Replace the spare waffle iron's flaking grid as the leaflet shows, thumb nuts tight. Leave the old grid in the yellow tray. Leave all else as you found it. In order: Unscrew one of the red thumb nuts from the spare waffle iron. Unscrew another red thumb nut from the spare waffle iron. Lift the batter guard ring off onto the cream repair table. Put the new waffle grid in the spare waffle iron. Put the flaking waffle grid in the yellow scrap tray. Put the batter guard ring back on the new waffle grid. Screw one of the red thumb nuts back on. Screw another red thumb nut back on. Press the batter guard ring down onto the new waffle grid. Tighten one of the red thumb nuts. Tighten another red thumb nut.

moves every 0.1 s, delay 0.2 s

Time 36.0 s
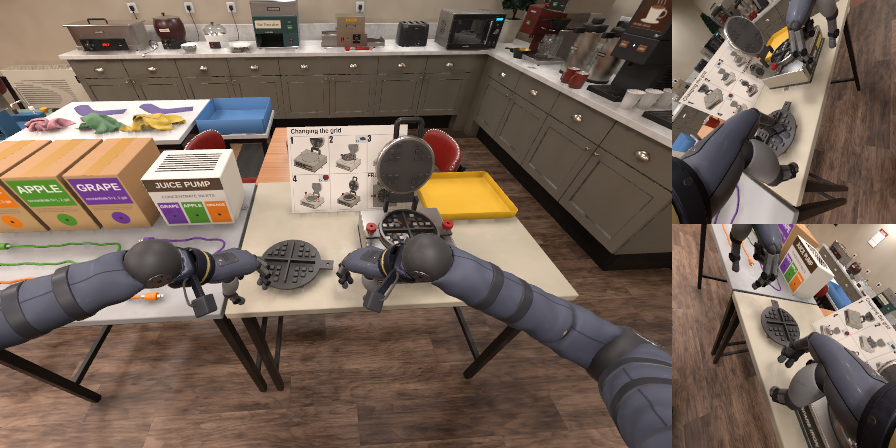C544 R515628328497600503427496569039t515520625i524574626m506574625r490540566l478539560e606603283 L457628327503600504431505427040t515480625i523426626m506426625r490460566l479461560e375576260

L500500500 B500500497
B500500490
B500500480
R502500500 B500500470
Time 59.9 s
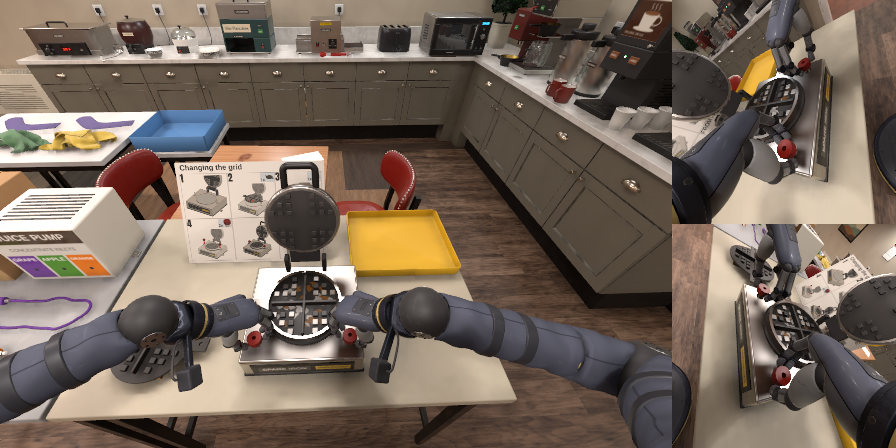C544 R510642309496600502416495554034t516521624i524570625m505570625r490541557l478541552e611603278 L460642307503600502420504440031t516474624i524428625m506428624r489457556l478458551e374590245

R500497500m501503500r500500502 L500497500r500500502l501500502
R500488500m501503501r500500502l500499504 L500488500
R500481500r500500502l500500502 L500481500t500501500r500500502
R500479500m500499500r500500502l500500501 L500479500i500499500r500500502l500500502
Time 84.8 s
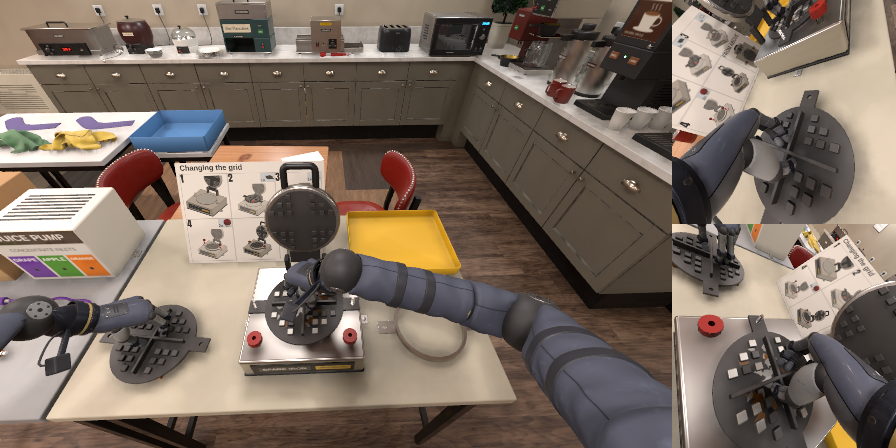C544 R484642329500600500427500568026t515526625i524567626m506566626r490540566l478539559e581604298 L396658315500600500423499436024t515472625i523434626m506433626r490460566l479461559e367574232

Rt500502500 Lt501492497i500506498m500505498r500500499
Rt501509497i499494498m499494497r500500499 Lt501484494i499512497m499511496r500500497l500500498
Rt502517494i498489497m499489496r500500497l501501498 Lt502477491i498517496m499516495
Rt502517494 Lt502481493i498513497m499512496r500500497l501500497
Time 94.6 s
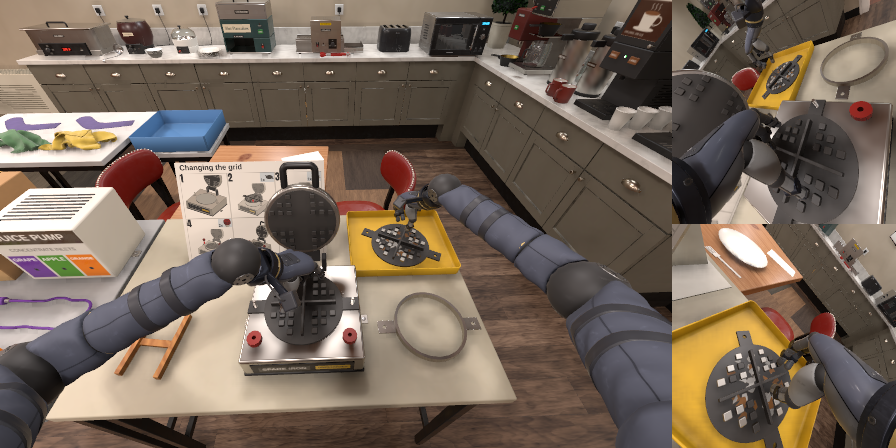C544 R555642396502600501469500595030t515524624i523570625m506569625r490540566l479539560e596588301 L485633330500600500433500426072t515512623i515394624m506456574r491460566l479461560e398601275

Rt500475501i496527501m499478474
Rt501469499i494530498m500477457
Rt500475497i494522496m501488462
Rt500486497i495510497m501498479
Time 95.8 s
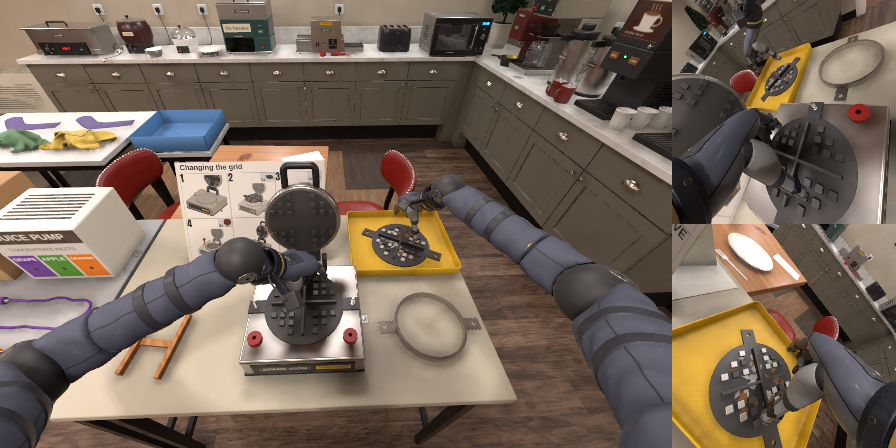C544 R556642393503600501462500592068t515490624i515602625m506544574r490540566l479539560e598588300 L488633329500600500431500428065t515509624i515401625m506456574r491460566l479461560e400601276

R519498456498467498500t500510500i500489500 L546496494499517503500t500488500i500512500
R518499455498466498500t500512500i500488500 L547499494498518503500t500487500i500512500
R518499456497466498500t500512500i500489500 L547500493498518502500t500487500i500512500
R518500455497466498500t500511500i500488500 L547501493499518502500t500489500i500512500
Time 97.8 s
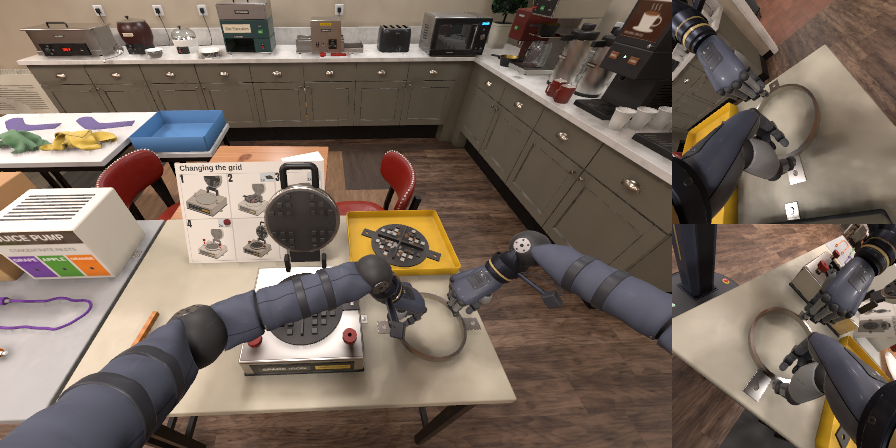C544 R582657331510599502402510481007t515531624i515563625m506544574r490540566l479539559e629585269 L542656323490599498403490479008t515470625i515437625m506456574r490460566l478461559e448606292

R500514499 L499515499
R501512500t500504500i500496500 L500512500t500495500i500504500
R500508500 L500508500500501500500t500494500i500505500
R500504500t500504500i501495500 L500504500t500494500i500505500
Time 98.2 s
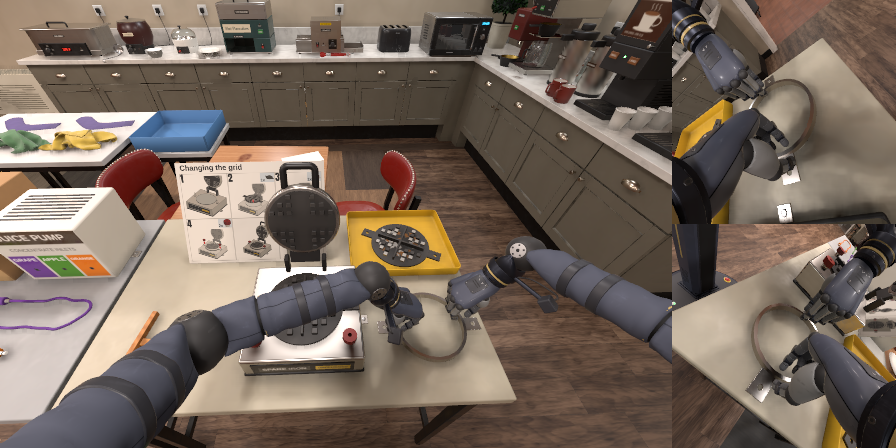C544 R583662331510599502403510480008t515530624i515563625m506544574r490540566l479539559e628587269 L541662322490599498403490479008t515470625i515437625m506456574r490460566l478461559e449607291

Rt500504500i501495500 L500501499500500500500t500494500i501505500
Rt500504500i501495500 Lt500494500i501505500
Rt500505500i500495500 Lt501494500i501506500
Rt500506500i500497500 Lt500497499i500503499
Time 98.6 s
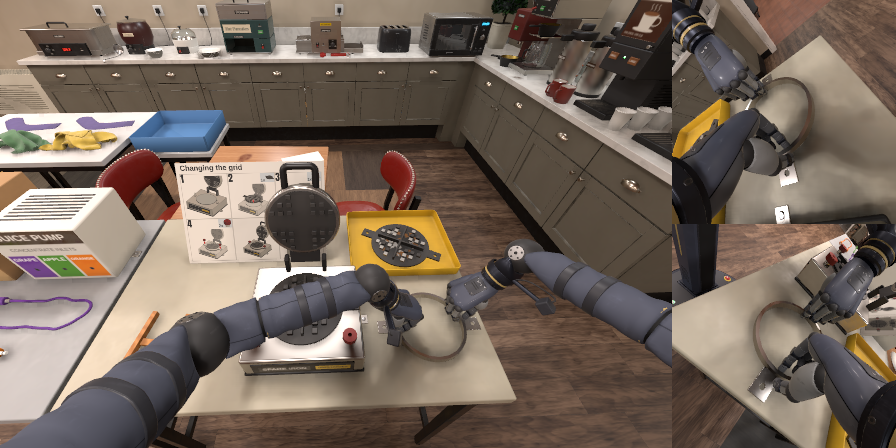C544 R583663331510599502403510480001t515534625i516557626m506544574r490540566l479539559e627588269 L542663322490599498403490480000t515464625i516443626m506456574r490460566l478461559e449608290

R500502500t500506500i500500499 Lt501490496i501510496m500500499r500500499l501500499
Rt500507499i500500499 L499502501t502482492i503518491m500500497r500500497l501500497
Rt500507498i501493498 Lt503478490i505523489
Rt501515494i502484495m500500497r500500498l500500498 Lm500500497r500500497
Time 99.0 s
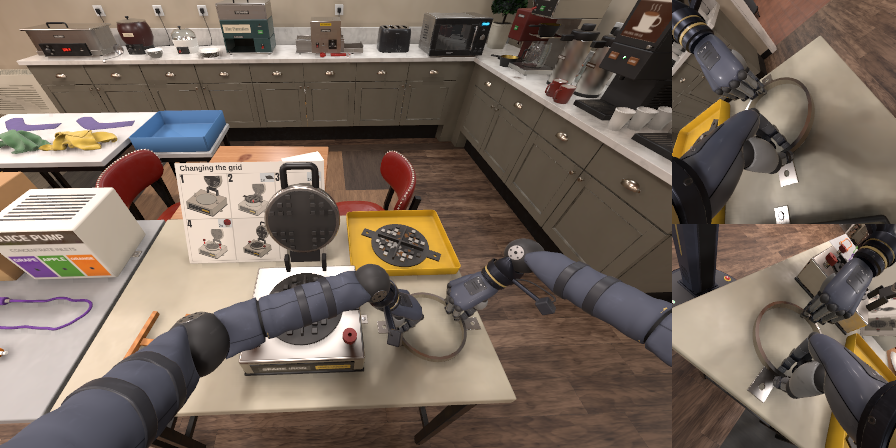C544 R583663331510599502403510480000t515536626i516556626m506544574r490540566l479539559e627587270 L542663322490599498403490480000t515460624i516445626m506456574r490460565l479461559e449608291

R499502500t502522490i504476490r500500497l501500497 L499500501m500500497r500500497l500500498
R500497500t503522490i505476489m500500497 L499496500m500500497l500500498
R500492500m500500497r500500497l501501497 L499491500i504522490m500500497r500500497l500500498
R501485500m500500497r500500497 L500485500m500500497r500499497l501499498
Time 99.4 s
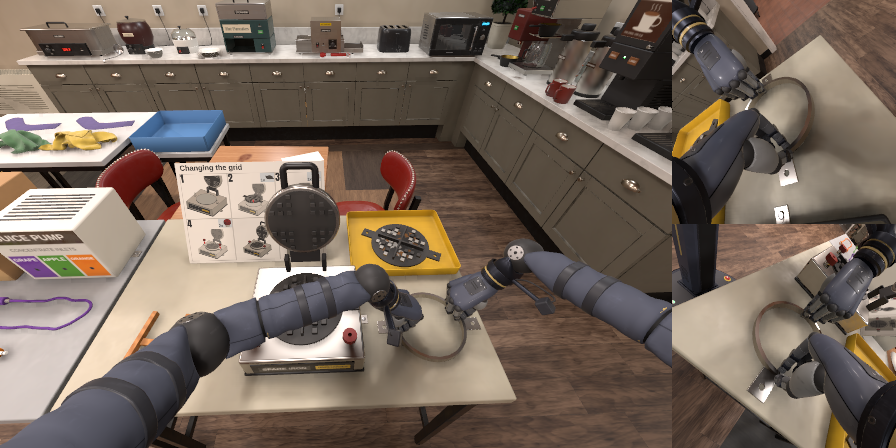C544 R582663331510599502403510480000t515540624i517554626m506544572r490540564l479539557e627587269 L541663322490599498403490480000t515459624i516445625m506456570r490460562l479460556e449608290

R501481499m500500497l500500498 L500481500
R500480499m500500497r500500497l500500498 L500479500i504523489m500500497r500499497l500499498
R500481500 L500481500
R500487500m500500497r500501497l500501498 L500488500t501480492m500500497r500499498l500499498
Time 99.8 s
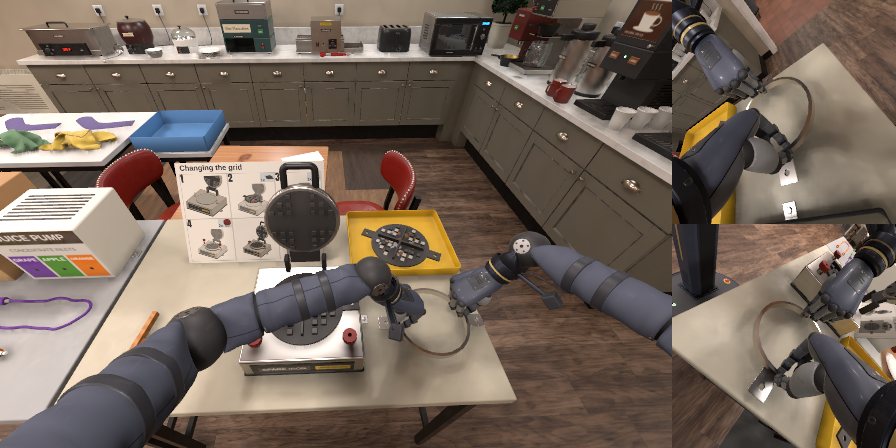C544 R583656331510599502403510480000t515540624i516554625m506544568r490540561l479540555e629585268 L541656322490599498403490480000t516459624i517445626m506456567r490459559l479459553e448606292

R500494500 L500494500
Rm500500497r500501498l500501498
Lt502480491m500499499r499499499l500500499
hold
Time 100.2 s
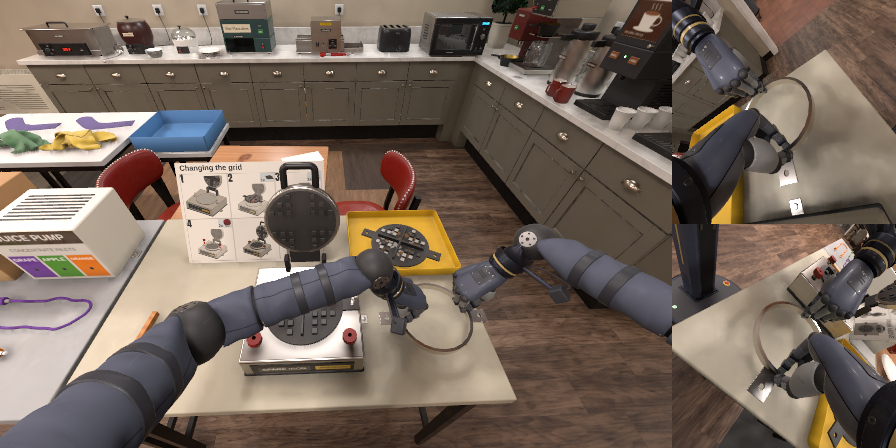C544 R583652331510599502403510480000t515540624i516554625m506544565r490541558l478541552e630583268 L541652322490599498403490480000t515459624i516445625m506456564r490458557l479458551e448605293

Rm500501499r499501499l500501499
R499497500 L499497500
R495486500 L495485500
R490472501 L489472501
R482461501 L482461502
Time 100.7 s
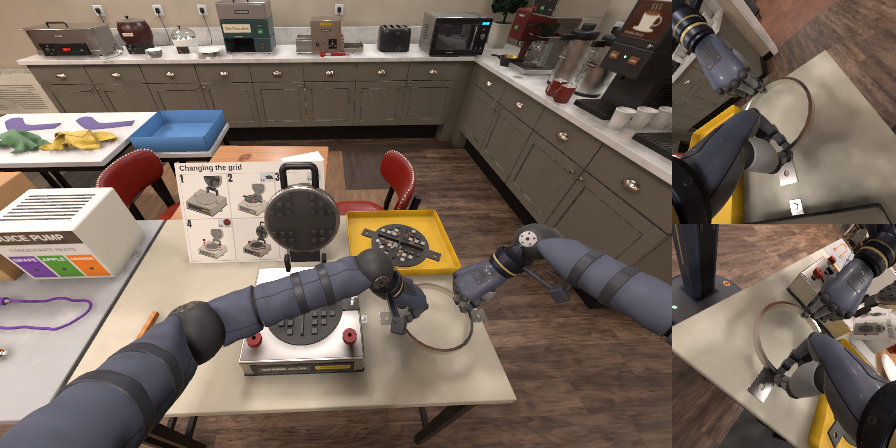C544 R582651331510600502403510480000t515540624i516553625m506545563r490542556l478542551e630583268 L541651322490599498403490480000t515459624i516445625m506455563r490458556l478459551e448604293

R474456502 L474456502
R462466502e493496516 L462466502e466485506
R451480502 L451480502
R445491502 L445491502
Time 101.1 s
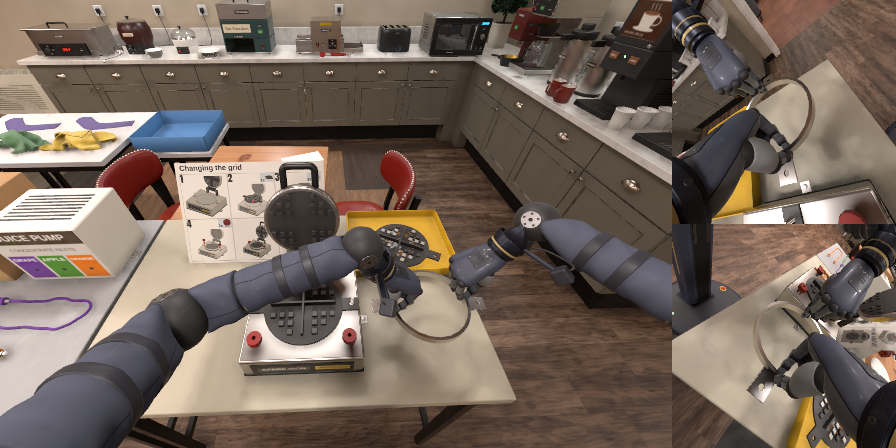C544 R575636331510599502403510480000t515540624i516553625m506545563r490542556l478542551e630580270 L534636323490600498403490480000t515459624i516445625m506455563r490458556l478459551e440599296

R444498502 L444498502
R444500501 L444500502
R444500501 L444499501
R444500501 L444500501
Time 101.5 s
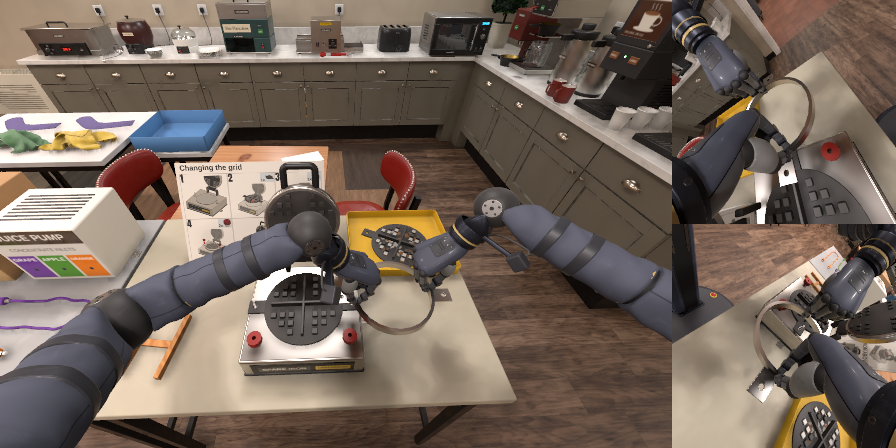C544 R552631332510599502403510480000t515540624i516553625m506545563r490542556l478542551e622584281 L511630324490600498403490480000t515459624i516445625m506455563r490458556l478459551e420597293

R444500501e465508528 L444500502
R444500501e463506527 L444500502
R446500501e462506524 L446500501
R456501501 L455501501
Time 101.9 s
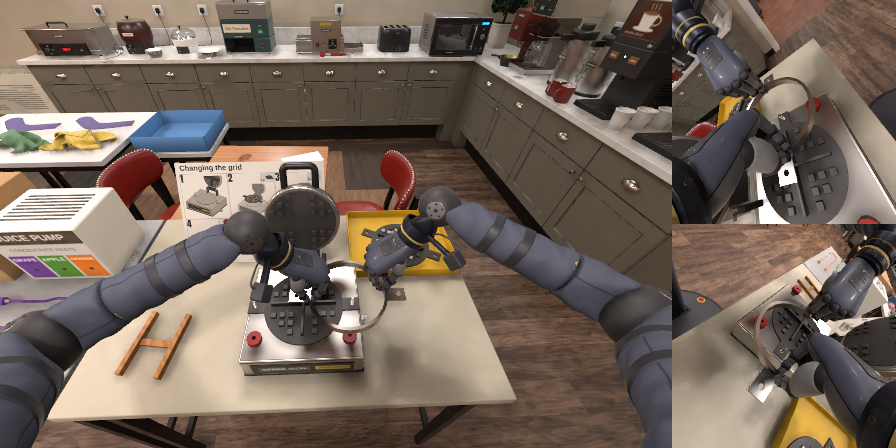C544 R527631332510599502403510480000t515540624i516553625m506545563r490542556l478542551e607589293 L486630324490600498403490480000t515459624i516445625m506455563r490458556l478459551e400594282

R467503501 L467503501
R482507500 L482507501
R494509500 L494509500
R500507500 L499506500
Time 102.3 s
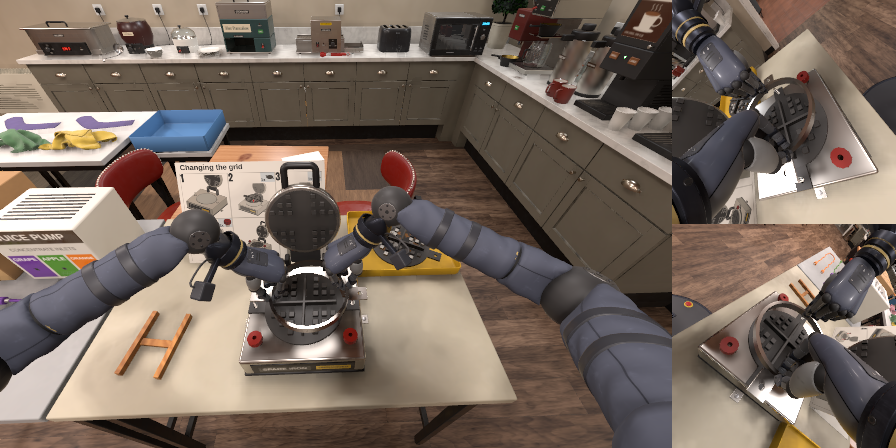C544 R507631333510599502403511480000t515540624i516553625m506545563r490542556l478542551e593591301 L466631325490600498403490480000t515459624i516445625m506455563r490458556l478459551e388590272

L500503500
hold
R499500500 L499500499
hold
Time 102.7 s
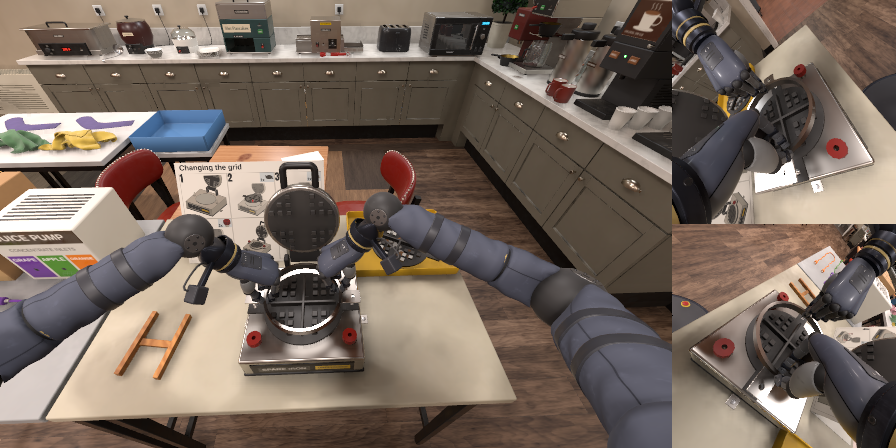C544 R505634333510599502403510480000t515540624i516553625m506545563r490542556l478542551e591592301 L464634325490599498403490480000t515459624i516445625m506455563r490458556l478459551e387591270

hold
L501499500
R501500499
hold
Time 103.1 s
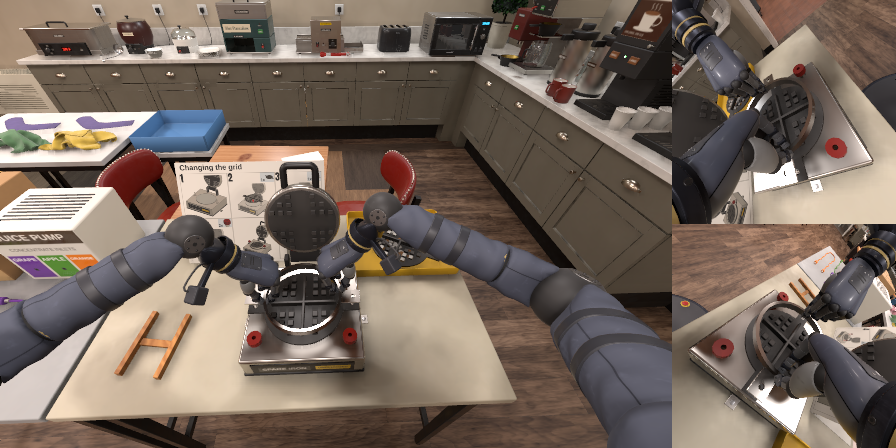C544 R505634333510599502403510480000t515540624i516553625m506545563r490542556l478542551e591593301 L464634325490599498403490480000t515459624i516445625m506455563r490458556l478459551e387591270

hold
R501501499 L500501499
R501504499 L500504499
R500506500 L500506500
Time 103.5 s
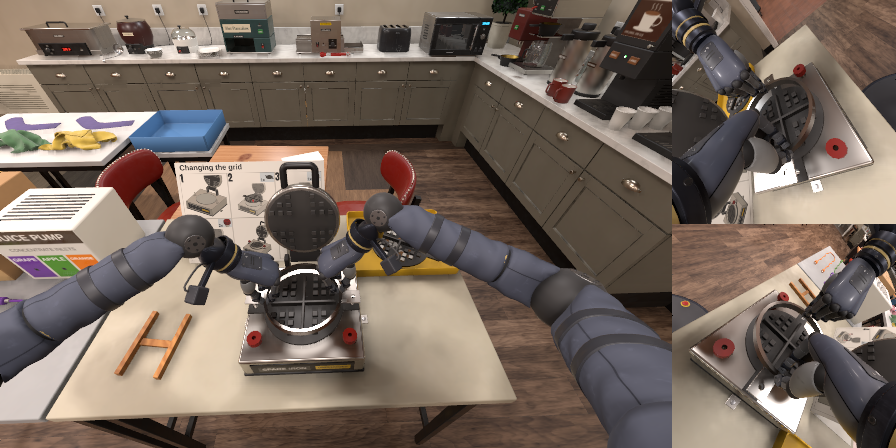C544 R505635333510599502403510480000t515540624i516553625m506545563r490542556l478542551e591593301 L464634325490599498403490480000t515459624i516445625m506455563r490458556l478459551e387591270

R500505500 L500505500
R500504500 L500504500
R500505500 L500504499
L500504500
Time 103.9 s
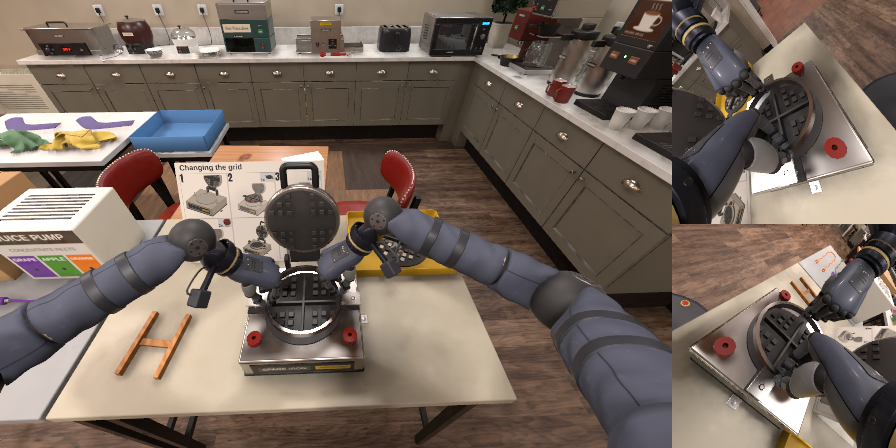C544 R505637333510599502403510480000t515540624i516553625m506545563r490542556l478542551e591593301 L464636325490599498403490480000t515459624i516445625m506455563r490458556l478459551e387592270

R500501500
R501500500500500499500 L500500500
hold
hold
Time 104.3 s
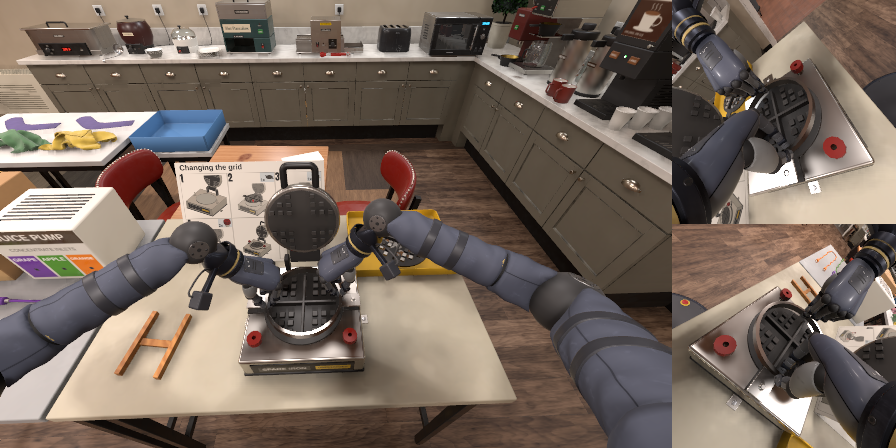C544 R505638333510599502403510480000t515540624i516553625m506545563r490542556l478542551e591594300 L464638325490599498403490480000t515459624i516445625m506455563r490458556l478459551e387592270

R500504500 L500503500
R500508500 L500507500
R500509499 L500509500
R500508499t502516494i503482493r500501500 L500508500t500485494i503518492
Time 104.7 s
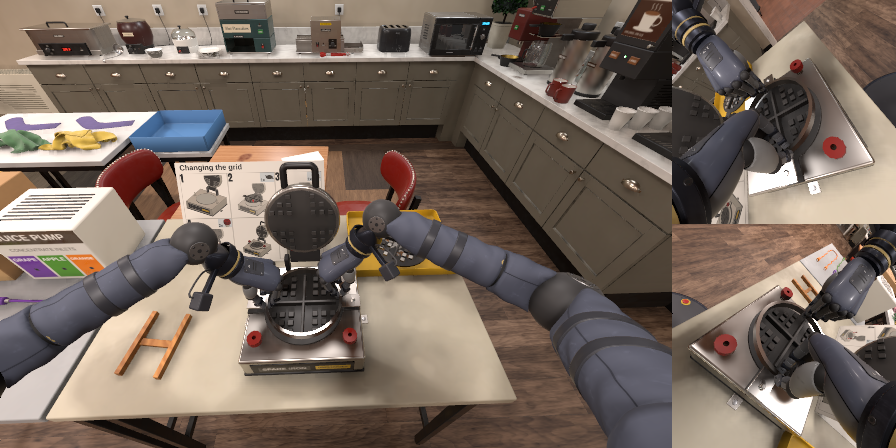C544 R505639333511599502403511480000t515540624i516553625m506545563r490542556l478542551e591594300 L464639325490599498403490480000t515459624i516445625m506455563r490458556l478459551e387592270

Rt501506498i501494498 Lt500495498i501506498
R501500499t500499500i499501500r500499500 Lt500501500i500499500
R501499498t499498500i498502500r500499500 L500497500t500502500i500498500
R501497499t500497500i499503500 L500495500t500503500i500497500
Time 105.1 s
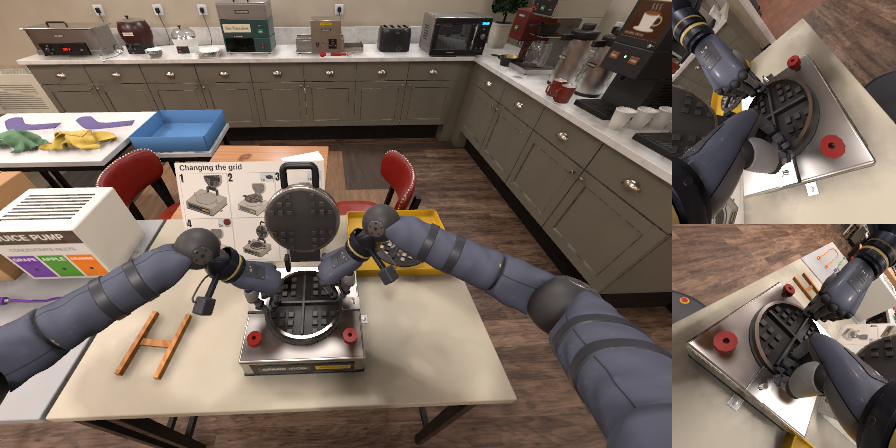C544 R505641333510599502403511480000t516539624i518554626m506545563r490543556l478542551e590595300 L464641325490599498403490480000t515460624i516445625m506455563r490458556l478459551e388594269

R500490500t500496500i499504500 L500489500t500504500i499496500
R500483500t500494500i499507499m500498503r500500503l500498504 L500483500t500506500i499494500m500502503r500500503l500501504
R500481500i499506499m500497505r500499503l500499503 L500481499t500506500i499496500m500503505r500501504l500501503
R500482500m500499507r500499507l501498506 L500483499m500500506r500502507l501502506
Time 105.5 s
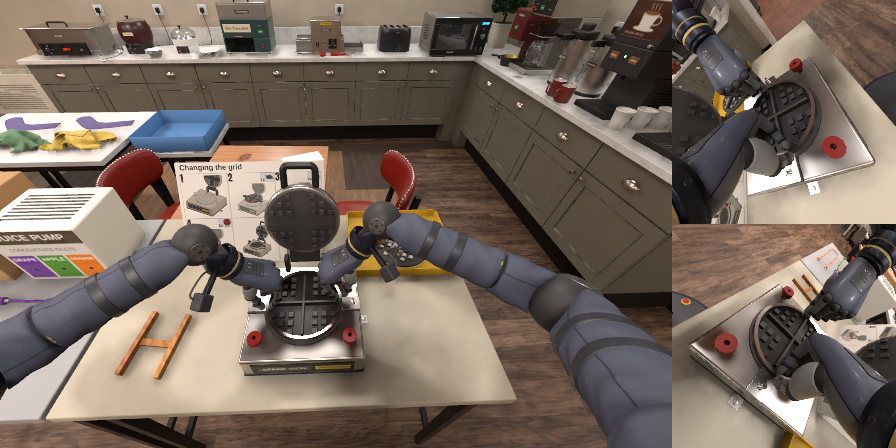C544 R505638333510599502403511480001t515535624i516558626m506545563r490541556l478542551e591595300 L464638325490599498403490480000t515463624i516441626m506455563r490458556l478459551e387593269

R500489500i500501500m500500504l501499502 L500490500m500500504r500501504l501501503
Rm500500503l500500502 L500497500m500500503r500500504
Rm500500502r500500502l500500502 Lm500500502r500500502l500500502
Rm500500502r500500502 Lm500500502r500500502
